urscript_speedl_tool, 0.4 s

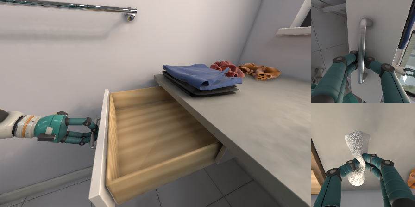R 469 -22 101, -1 100 3, -35 -3 93, 3, tips 0 -15 145, 12 5 146, -12 6 146. L -197 269 253, 84 45 31, 43 -89 15, 0, tips 0 1 142, 12 -1 144, -12 -1 144. Base. Head 14 32. Camera 977, 0 52 85, 100 0 0

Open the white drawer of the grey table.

speedl(in_tool([0.000, 0.000, 0.000, 0.00, 0.00, 0.00]), a=5) # right
rq_move(255) # right
set_thumb([0.000, 0.000, 0.000]) # right
set_index([0.000, 0.000, 0.000]) # right
set_middle([0.000, 0.000, 0.000]) # right
speedl(in_tool([0.000, -0.011, -0.022, 0.00, 0.00, 0.00]), a=5) # left
rq_move(255) # left
set_thumb([0.000, 0.000, 0.000]) # left
set_index([0.000, 0.000, 0.000]) # left
set_middle([0.000, 0.000, 0.000]) # left
set_base([0.000, 0.000, 0.000])
set_head([0.00, 0.00])
